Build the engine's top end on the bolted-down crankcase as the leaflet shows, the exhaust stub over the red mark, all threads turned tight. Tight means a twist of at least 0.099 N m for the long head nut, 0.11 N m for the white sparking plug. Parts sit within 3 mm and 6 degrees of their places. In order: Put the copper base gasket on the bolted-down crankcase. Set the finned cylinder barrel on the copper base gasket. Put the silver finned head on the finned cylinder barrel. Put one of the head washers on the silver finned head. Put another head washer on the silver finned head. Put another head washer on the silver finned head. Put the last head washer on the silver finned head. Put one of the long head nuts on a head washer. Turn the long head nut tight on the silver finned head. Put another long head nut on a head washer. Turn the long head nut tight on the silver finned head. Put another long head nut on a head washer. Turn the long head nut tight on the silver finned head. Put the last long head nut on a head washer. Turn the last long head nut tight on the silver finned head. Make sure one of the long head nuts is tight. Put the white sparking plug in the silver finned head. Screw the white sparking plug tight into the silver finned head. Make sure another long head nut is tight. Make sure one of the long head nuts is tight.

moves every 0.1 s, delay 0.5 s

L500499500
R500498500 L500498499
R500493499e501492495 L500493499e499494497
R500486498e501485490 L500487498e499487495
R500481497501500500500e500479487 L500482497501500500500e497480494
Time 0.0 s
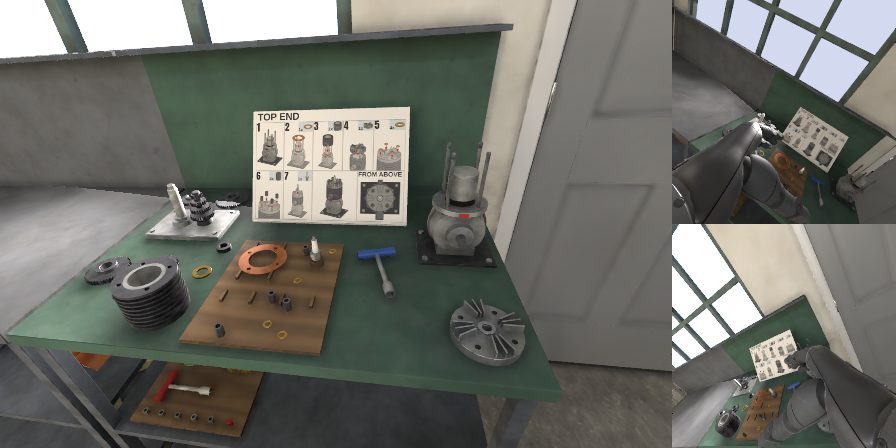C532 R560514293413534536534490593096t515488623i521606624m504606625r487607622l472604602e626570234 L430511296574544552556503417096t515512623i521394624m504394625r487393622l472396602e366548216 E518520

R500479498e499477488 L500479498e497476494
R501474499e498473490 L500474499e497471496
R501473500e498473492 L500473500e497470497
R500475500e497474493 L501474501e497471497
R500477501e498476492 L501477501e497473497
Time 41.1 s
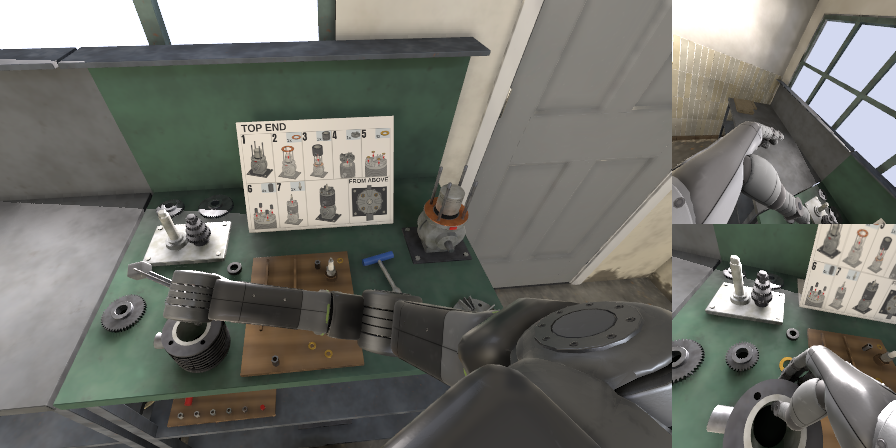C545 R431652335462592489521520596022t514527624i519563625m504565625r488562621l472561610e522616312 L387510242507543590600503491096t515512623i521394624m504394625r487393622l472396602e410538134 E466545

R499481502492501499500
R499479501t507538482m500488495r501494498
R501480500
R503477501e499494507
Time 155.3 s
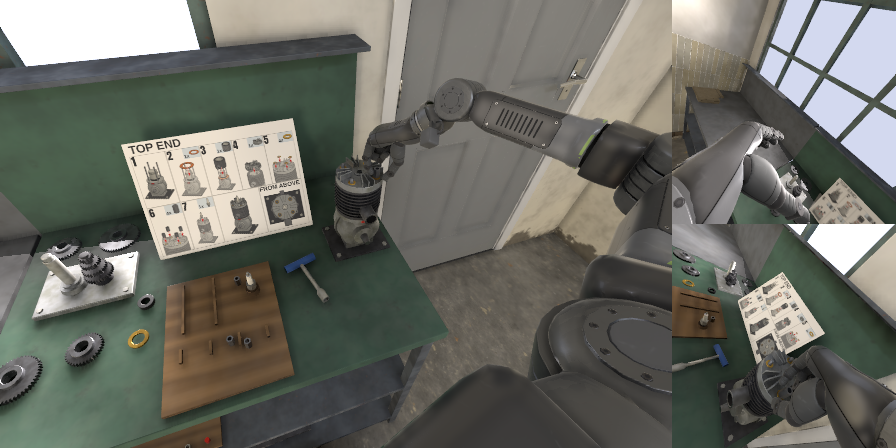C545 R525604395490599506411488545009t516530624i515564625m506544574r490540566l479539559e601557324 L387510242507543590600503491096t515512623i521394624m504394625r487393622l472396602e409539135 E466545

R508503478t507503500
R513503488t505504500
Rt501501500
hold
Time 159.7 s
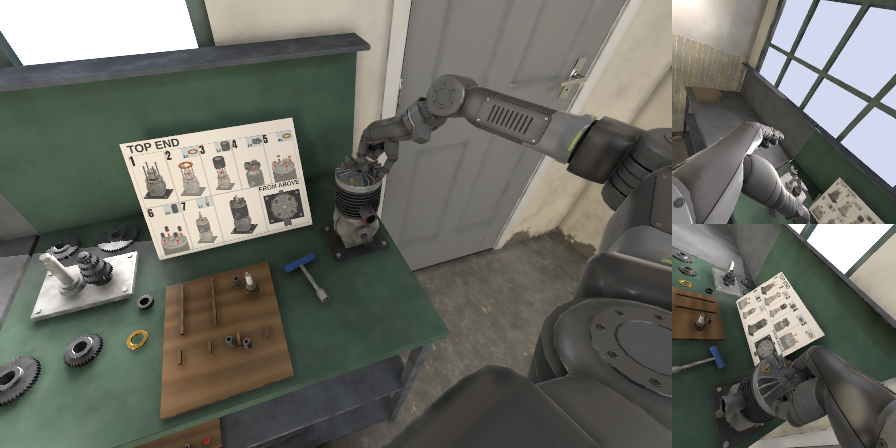C545 R521604394490599506411488544011t513528625i515563625m506544574r490540566l479539559e599557325 L387510242507544590600504491096t515512623i521394624m504394625r487393622l472396602e409538134 E466545

R486499478
R502502476t504503500
R514503487t507506500
R521503509t502502500
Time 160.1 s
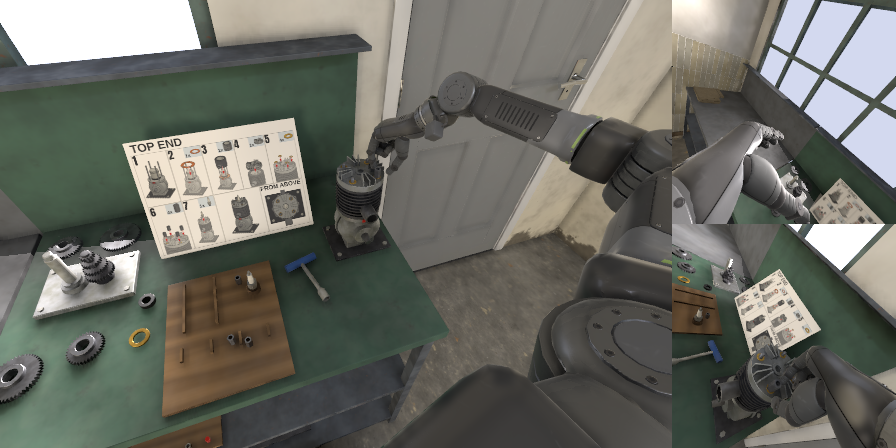C545 R526604400490599505411488544009t515530624i515565626m506544574r490540566l479539559e598558327 L387510242507543590600503491096t515512623i521394624m504394625r487393622l472396602e409538135 E466545

R513502523
R497498525i500497500e485501514
R484496514t499499500e487499511
R478496493
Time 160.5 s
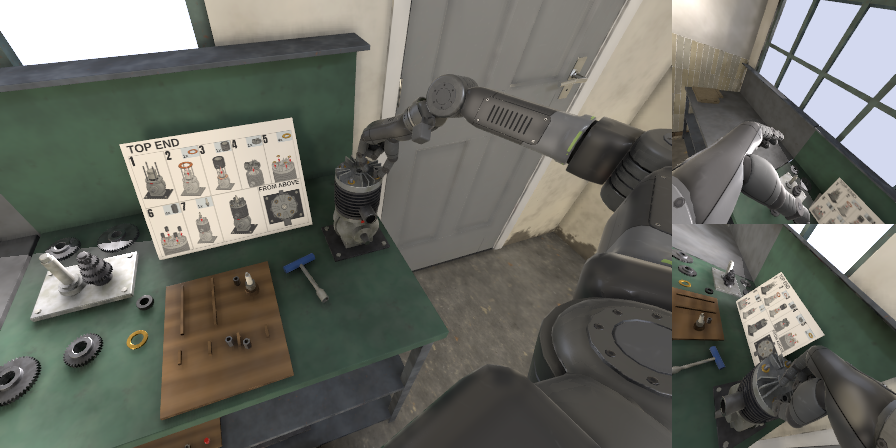C545 R521604394490599506411488544010t514528624i515563625m506544574r490540566l479539559e599557325 L387509242507544590600504491096t515512623i521394624m504394625r487393622l472396602e409538134 E466545

R486499477i500501500
R503502474t503503500
R516504485t506506499
R525503509t502502500
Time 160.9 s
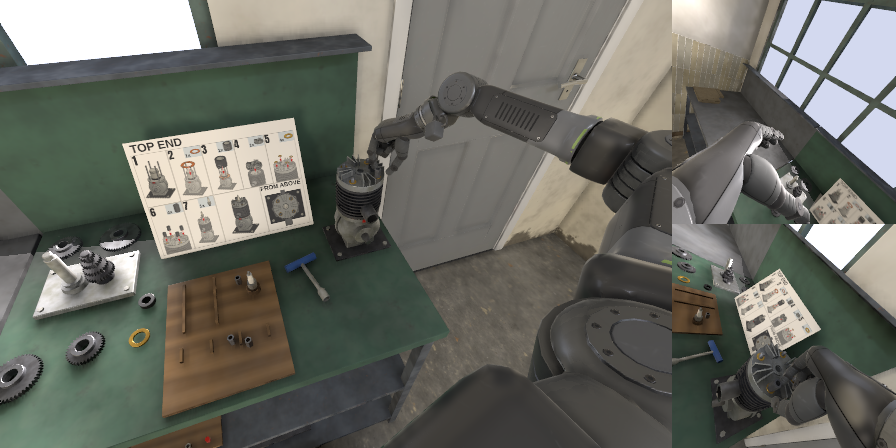C545 R526604400490599505411488544007t516530624i516562625m506544574r490540566l479539559e598557327 L387510242507543590600503491096t515512623i521394624m504394625r487393622l472396602e409538135 E466545

R517502526
R496498532t499500500
R483497527
R478498505
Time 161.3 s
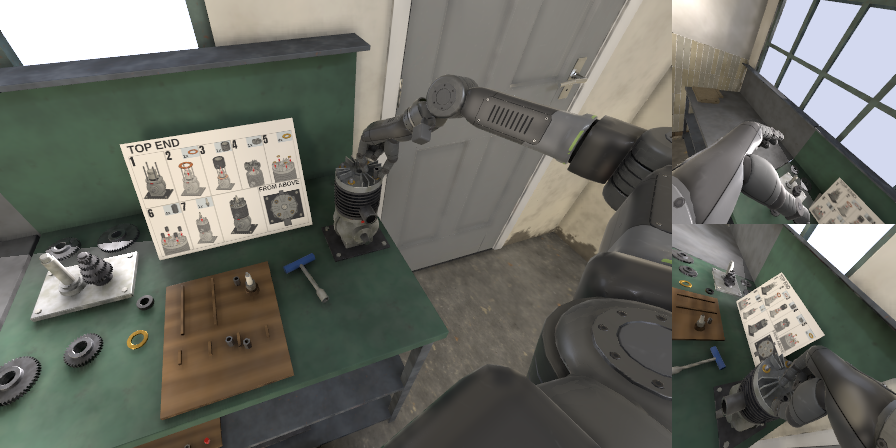C545 R521604394490599506411488544011t514528625i515563626m506544574r490540566l479539559e599557325 L387510242507544590600503491096t515512623i521394624m504394625r487393622l472396602e409539134 E466545

R483501479i499501500
R503501471
R519502481t509508499
R526501505
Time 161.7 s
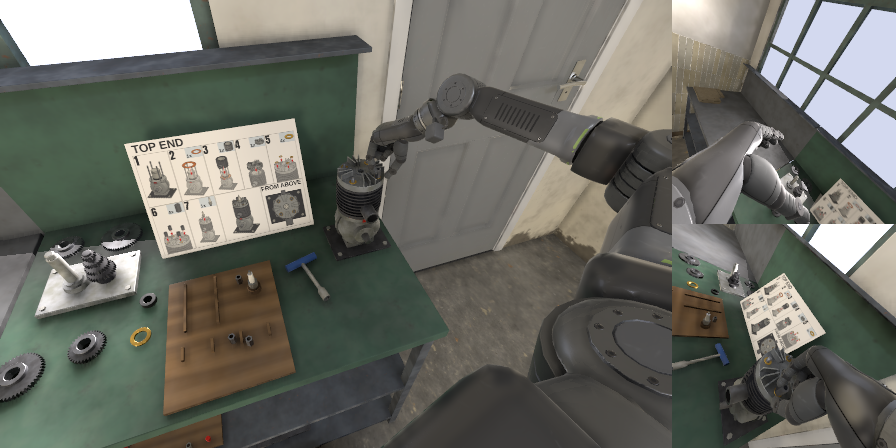C545 R525604400489599505410488543008t516530625i518562625m506544574r490540566l479539559e598558329 L386510242507543590600503491096t515512623i521394624m504394625r487393622l472396602e409538137 E466545

R518500523t501501500i501492498
R497498528i501490498
R478497517t499499500i501490498e481500517
R470497493i500498500
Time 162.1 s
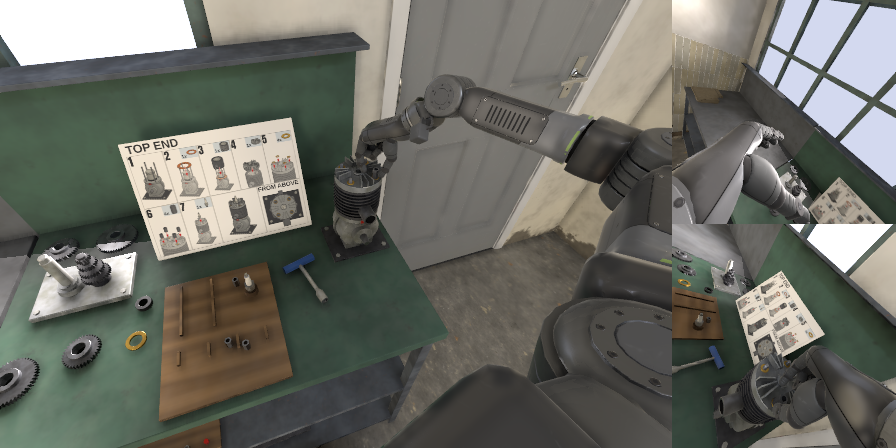C546 R520604394490599505411488544012t512527625i515564626m506544574r490540566l479539559e598557324 L387509242507544590600504491096t515512623i521394624m504394625r487393622l472396602e408538133 E466545

R477497479500499498500i500501500
R491498482498496496500
R502498492497493494500t514505501
R508497500497492493500t514509500
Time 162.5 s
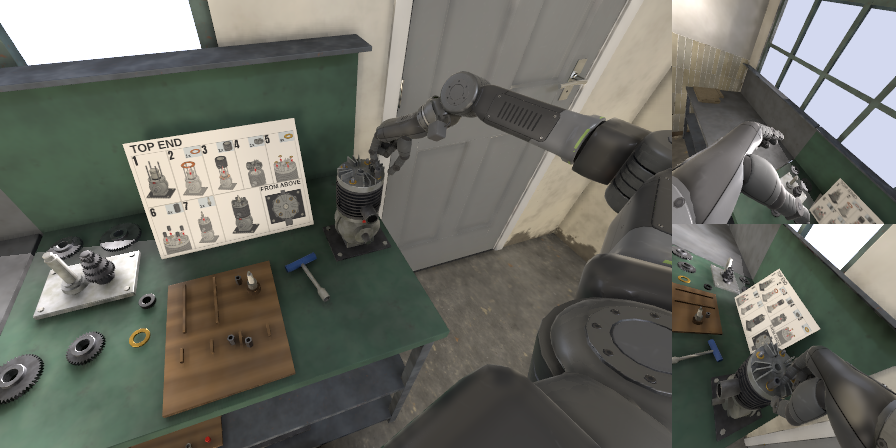C545 R527604401490599505411488545009t516530624i515565625m506544574r490540566l479539559e598558327 L387510242507543590600503491096t515512623i521394624m504394625r487393622l472396602e409539135 E466545

R509498504497490493500t508508499
R506500504498487496500t500502500
R502501503499485499500t497499500
R500501502500484500500t496498500
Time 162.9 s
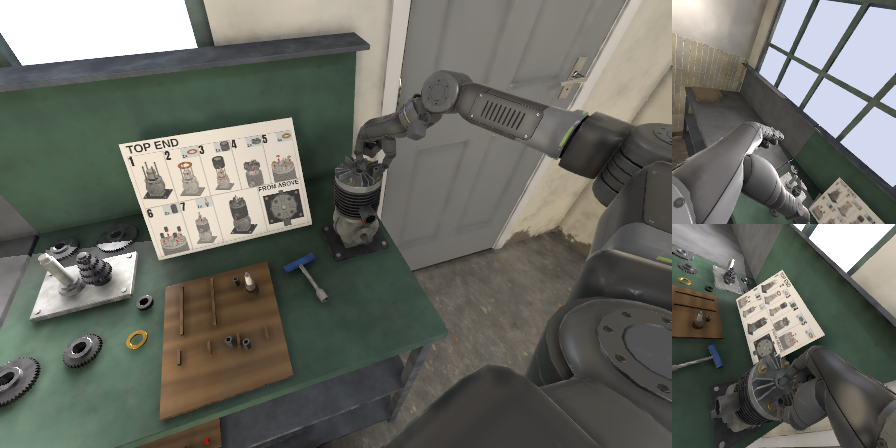C546 R519604397491600505411490544014t503524624i515563625m506544574r490540566l479539559e595557327 L387509242507544590600504491096t515512623i521394624m504394625r487393622l472396602e408538133 E466545

R500500501500486500500
R499499500500492500500
hold
hold
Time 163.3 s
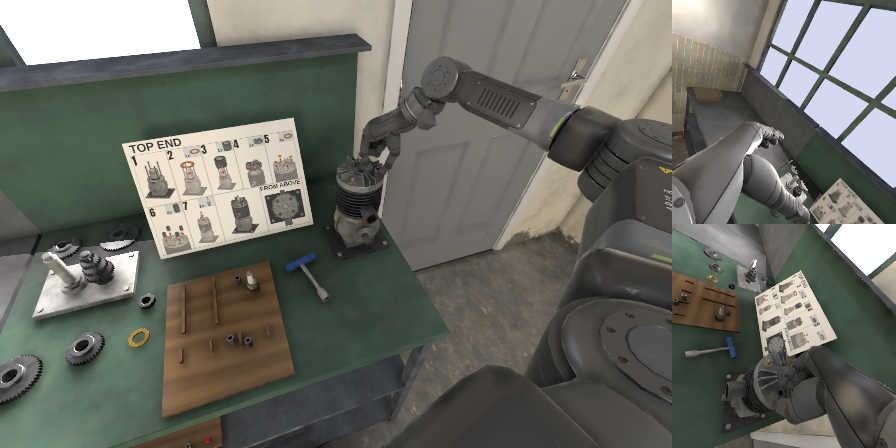C545 R524603397500600501404500529006t519532624i516563625m506544574r490540566l479539559e593557331 L387510242507543590600503491096t515512623i521394624m504394625r487393622l472396602e409538134 E466545

hold
R499504500t500501500
R499508500t500503500i500499500
R500507501t501516495i502486495m500499498r500501498l500500499
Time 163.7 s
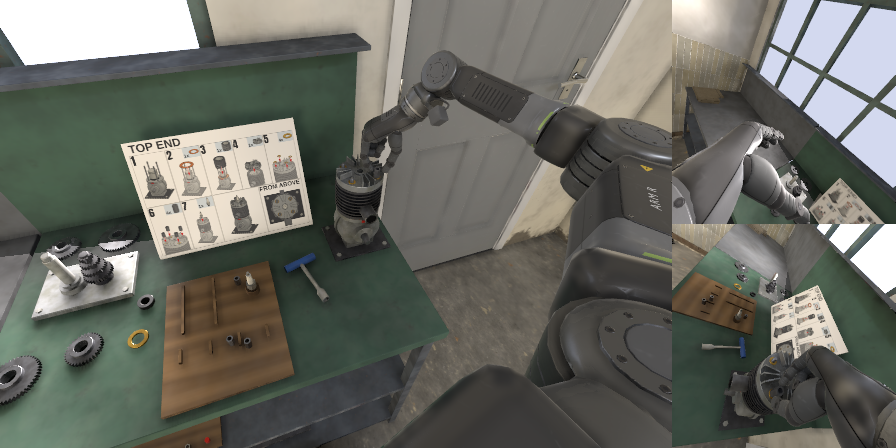C545 R524603397500600500401500511008t516530624i516563625m506544574r490540566l479539559e589558333 L387510242507544590600503491096t515512623i521394624m504394625r487393622l472396602e409538134 E466545

Rt500502500i500499501m500499500r500501500l500500501
R499501500t501511496i502491497m500500499r500500499l500500499
Rt502522491i503480491m500500497r500500497l500500497
Rt503528487i504474487l501500497
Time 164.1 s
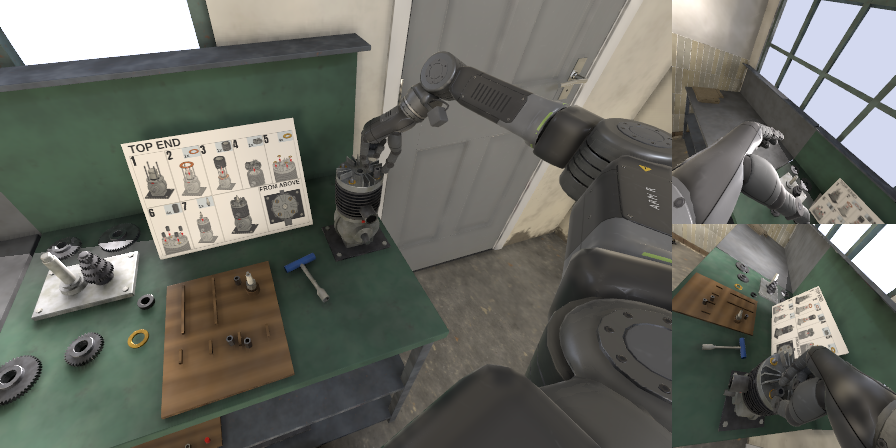C545 R523604397500600501401500511008t516531624i516563625m506544574r490540566l479539559e589558333 L387510242507544590600503491096t515512623i521394624m504394625r487393622l472396602e409538134 E466545

Rt504531485i506471485m500500497r500500497l501501497
Rt505533483i506470483m500500497r500500497l501501498
R499500500500504500500t505535481i506468481m500500497l500500498
R499500500500511500500t506535481i507467481m500500497r500500497l500500498
R499500501500517500500m500500497l500500498
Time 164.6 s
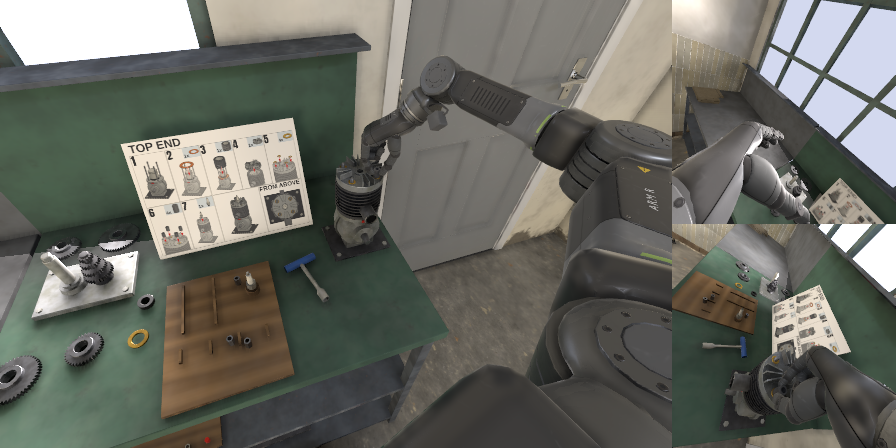C545 R524606397500600501401500511000t515536623i516558624m506544572r490540564l479539558e589558333 L387510242507544590600503491096t515512623i521394624m504394625r487393622l472396602e409538134 E466545

R499499501500519500500m500500497r500501497l500501498
R499500501500519500500
R499500502500519500500t510536480i507468481m500501497l500501499
R500499502500519500500r500501499l500501499
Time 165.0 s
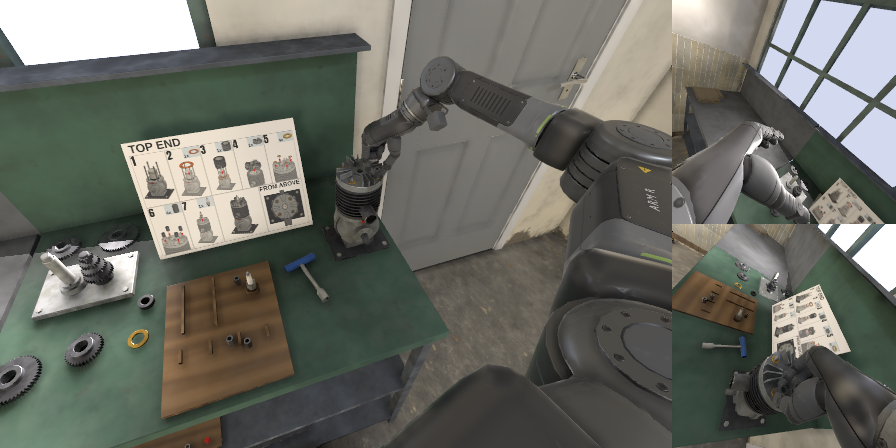C545 R524606397500600501401500513000t515537623i517558624m506544569r490540561l479540555e589558333 L387510242507544590600503491096t515512623i521394624m504394625r487393622l472396602e409538134 E466545

R500499502500519500500
R500500502500519500500
R500499502500520500500t514536480r499501499
R501499502500515500500
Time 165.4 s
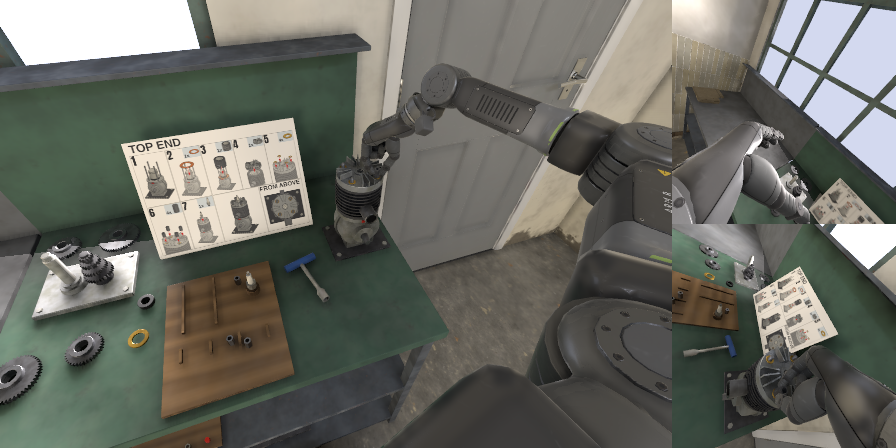C545 R523606397500600500407500537000t511537623i516557624m506544565r490541557l479541552e594557330 L387510242507543590600503491096t515512623i521394624m504394625r487393622l472396602e409539134 E466545

R501499503500508499500t518536480i506470482
hold
hold
Rt520536479
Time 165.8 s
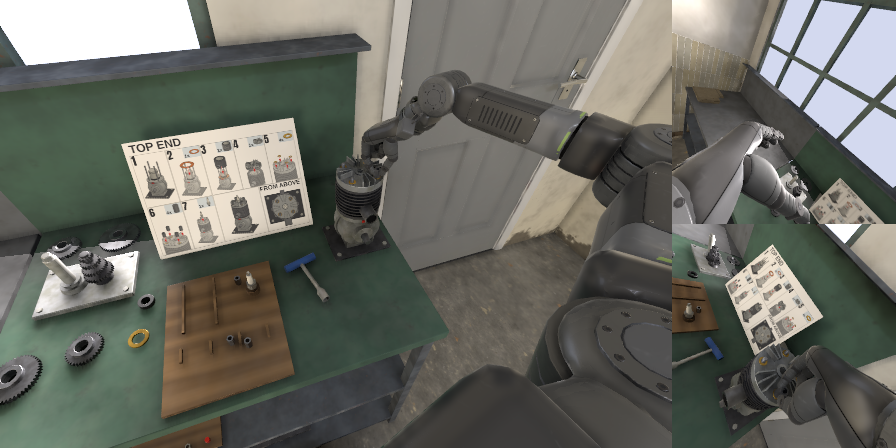C545 R523606397500600500418500558000t508537622i517556623m506545563r490542557l478542551e597557328 L387510242507543590600503491096t515512623i521394624m504394625r487393622l472396602e409538134 E466545

R500500501500500500500
hold
Rt521536479i506471483
hold
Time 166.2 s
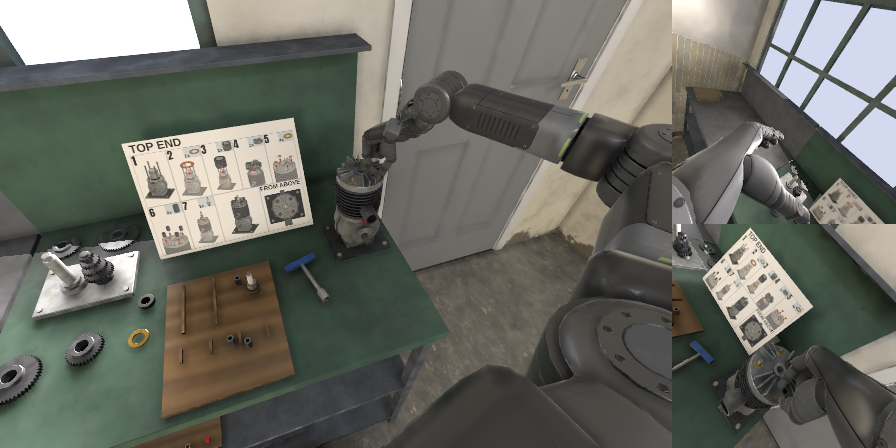C545 R523606397500600500430500571000t507537622i517556623m506545563r490543556l478542551e597556327 L387510242507543590600503491096t515512623i521394624m504394625r487393622l472396602e409538134 E466545

R499500501500500500500
Rt497522488i506472483
Rt492509496i505476485
Rt492506498i504479486
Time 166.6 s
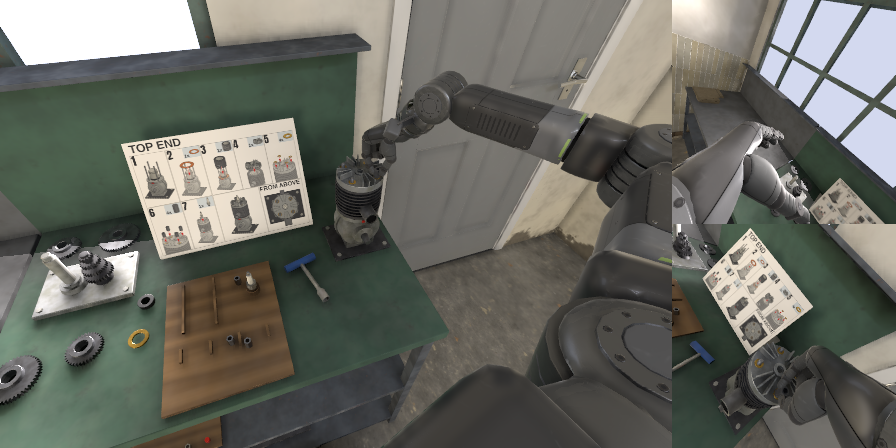C545 R523606397500600500429500571000t507537622i517556623m506545563r490543556l478542551e597556327 L387510242507544590600503491096t515512623i521394624m504394625r487393622l472396602e409538134 E466545

hold
Rt493506497i504480485
Rt493505497i503480484
Rt494504498i502482485
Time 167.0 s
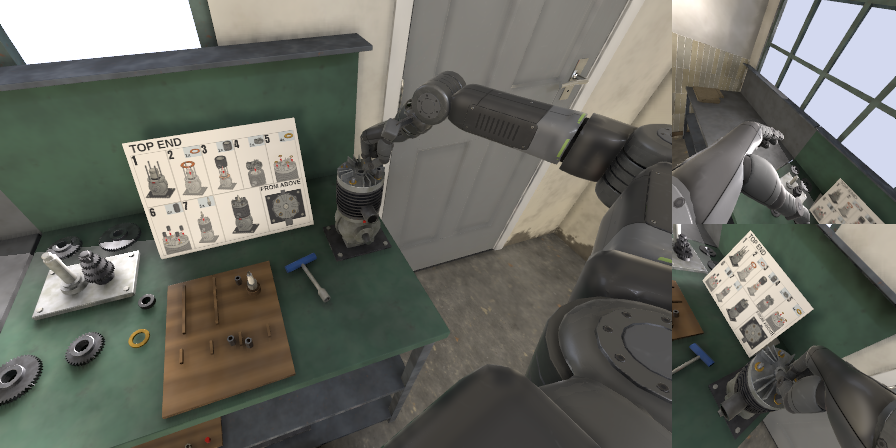C545 R522606397499600500429499571000t529562610i518546619m506545563r489543556l478542551e598556327 L387510242507544590600503491096t515512623i521394624m504394625r487393622l472396602e410538134 E466545

Rt492494505i500492493m500500502r500500502l500499501
Rt492478512i496509502m500499504r501499503l500499503
Rt487468515i492521506m500499508r500499506l501498507
Rt486470512i490522506r500499505l501498507
Rt487473508r500499506
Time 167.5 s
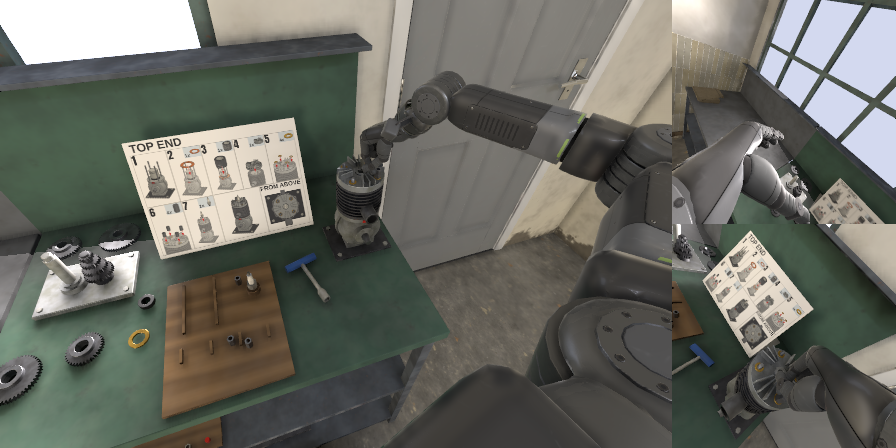C545 R522606397499600500429499571000t529562612i518547619m506545563r489543556l478542551e598557327 L387510242507544590600503491096t515512623i521394624m504394625r487393622l472396602e410538134 E466545

Rt484477504m500500502r500498504
Rt484481502i497503500m500500503r500499503
R508495504500500498500t483484501i497502500m500500503
R510480505t483486501
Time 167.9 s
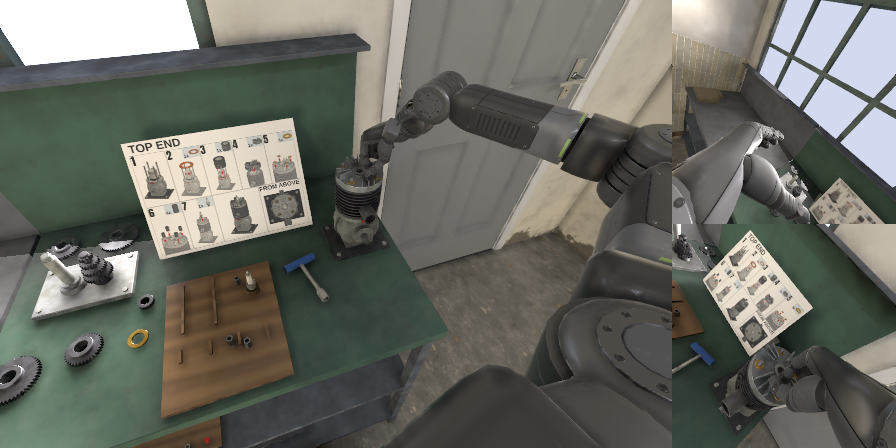C545 R522605397499600500429499571000t532550619i519554620m506544567r490542559l478540555e597556327 L387510242507543590600503491096t515512623i521394624m504394625r487393622l472396602e409539135 E466545

R509478505t481491500
R501488501t497503500
Rt502506500
Rt504506500
